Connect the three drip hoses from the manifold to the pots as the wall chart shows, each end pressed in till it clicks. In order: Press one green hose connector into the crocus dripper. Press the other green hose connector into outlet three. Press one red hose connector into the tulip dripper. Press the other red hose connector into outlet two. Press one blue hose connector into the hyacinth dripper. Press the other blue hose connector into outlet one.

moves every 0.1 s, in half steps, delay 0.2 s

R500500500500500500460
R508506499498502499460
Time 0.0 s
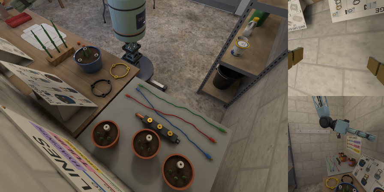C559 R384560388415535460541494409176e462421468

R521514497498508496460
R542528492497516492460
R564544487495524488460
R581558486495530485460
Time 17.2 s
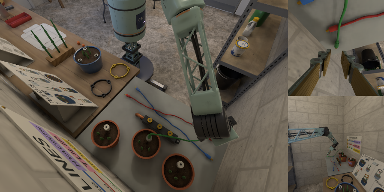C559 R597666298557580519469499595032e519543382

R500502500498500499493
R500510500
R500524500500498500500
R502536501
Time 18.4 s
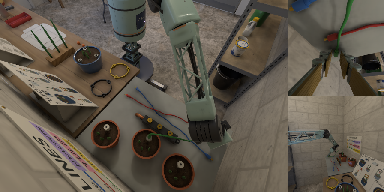C559 R597675298557580520467500595025e519551381

hold
hold
hold
hold
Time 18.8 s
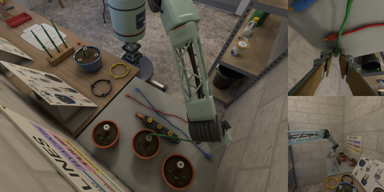C559 R597675298557580520467500595014e519551381

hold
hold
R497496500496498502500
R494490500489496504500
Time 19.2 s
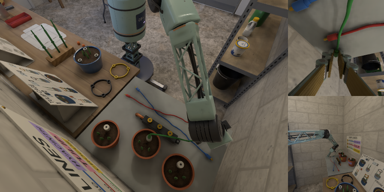C559 R597675298557580520467500595013e519551381

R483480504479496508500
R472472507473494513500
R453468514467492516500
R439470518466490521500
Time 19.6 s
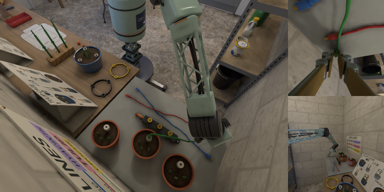C559 R595673298555582513465509593014e519536383

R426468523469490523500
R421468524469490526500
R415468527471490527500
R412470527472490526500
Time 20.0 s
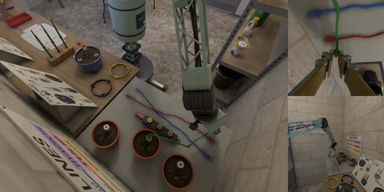C559 R581667302546588494458528586014e517508391

R410468527473492527500
R407470527473492527500
R408470529474494530500
R408474526475494531500
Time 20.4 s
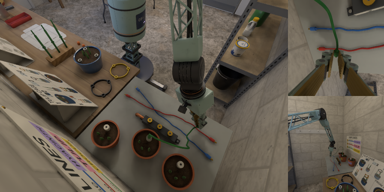C559 R562660307533591476448539576013e513489400

R409478524477494533500
R408484526478494534500
R408492529480498535500
R408498529480498535500
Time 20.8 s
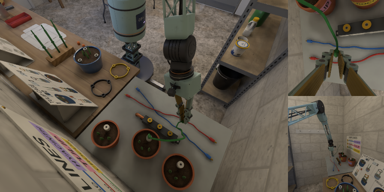C559 R544653311517590460436541565013e511477407

R408506529481500537500
R416504517484500539500
R427506510487502539500
R434508509490502542500
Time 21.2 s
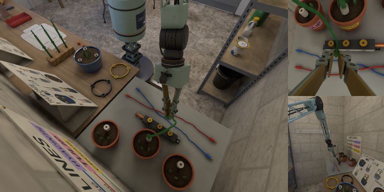C559 R528652315501586449427535558013e511474409

R445512505490502542500
R457516500490502542500
R474520499493504539500
R489518498494504534500
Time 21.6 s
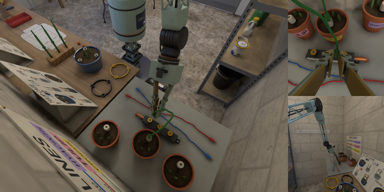C559 R512653317478578442418517554013e518479408

R498514499496502526500
R503510497495502517500
R504506498
hold
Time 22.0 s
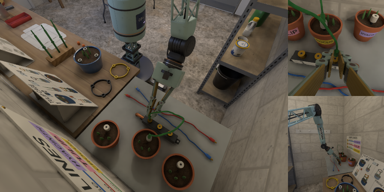C559 R509656317463570440416503555013e525485406

R501502498500500500500
hold
hold
hold
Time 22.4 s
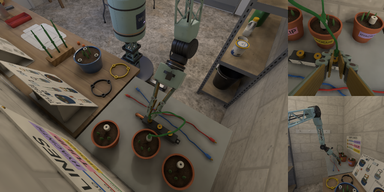C559 R510657317460568439417500555013e528488405

hold
R501506498
R501512498
R501516498
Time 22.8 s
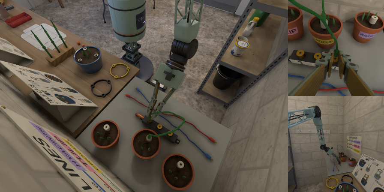C559 R510657317460568439417500555013e528488405

R502516501
R502516501
R500516500
R500518500
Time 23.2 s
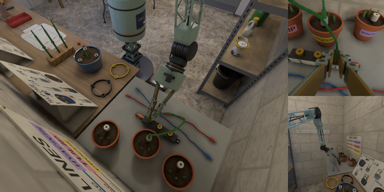C559 R510660317460568439417500555013e529491404

R500520500
R500524500
R500528500
hold
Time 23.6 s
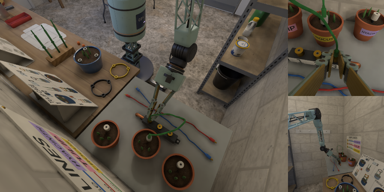C559 R510662317459567438417500556013e530493403

R500522497
hold
hold
hold
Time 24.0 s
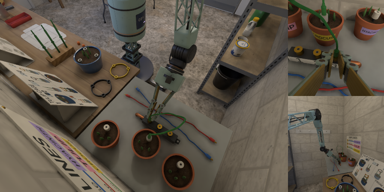C559 R510663317459567438417500556013e530494403

R500508497
R500500497504498498518
R500498497
hold
